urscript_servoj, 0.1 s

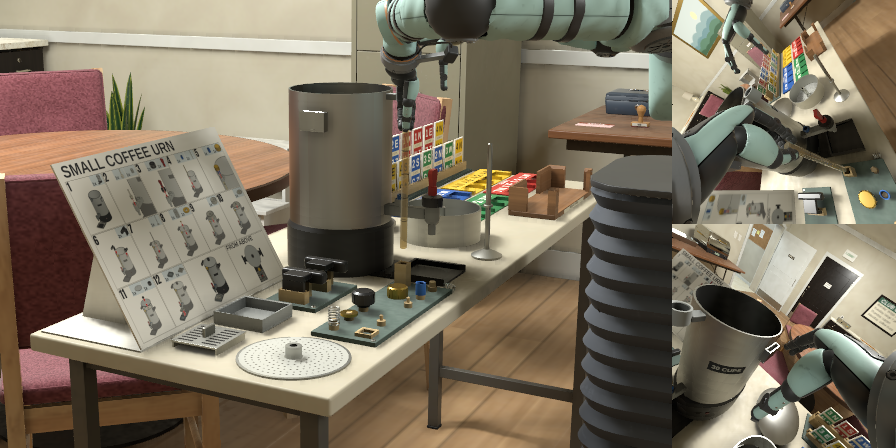R joints 61 52 -47 109 66 -72 80, 553 -93 339, 18 31 -93, 95 20 25, 81, tips 13 -10 103, 18 89 104, 3 90 105. L joints 74 71 -70 111 110 -55 5, 466 155 290, 1 0 -100, -45 89 0, 5, tips 13 -30 105, 21 -47 106, 5 -47 105. Torso joints 308. Base. Camera -260 1742 548, 46 -85 -24, -88 -48 0
servoj([1.0713, 0.9046, -0.8135, 1.9080, 1.1472, -1.2530, 1.3936]) # right
rq_move(0) # right
set_thumb([0.013, -0.010, 0.103]) # right
set_index([0.018, 0.089, 0.104]) # right
set_middle([0.003, 0.090, 0.105]) # right
servoj([1.2889, 1.2310, -1.2176, 1.9344, 1.9197, -0.9567, 0.0893]) # left
rq_move(241) # left
set_thumb([0.013, -0.030, 0.105]) # left
set_index([0.021, -0.047, 0.106]) # left
set_middle([0.005, -0.047, 0.105]) # left
set_torso([0.308])
set_base([0.000, 0.000, 0.0000])

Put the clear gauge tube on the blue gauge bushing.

servoj([1.0712, 0.9045, -0.8135, 1.9069, 1.1475, -1.2523, 1.3927]) # right
servoj([1.3939, 1.2280, -1.1934, 1.9264, 2.0201, -1.0518, 0.1535]) # left
rq_move(255) # left
set_thumb([0.013, -0.036, 0.103]) # left
set_index([0.020, -0.044, 0.105]) # left
set_middle([0.005, -0.044, 0.104]) # left
set_base([0.000, 0.000, 0.0003])
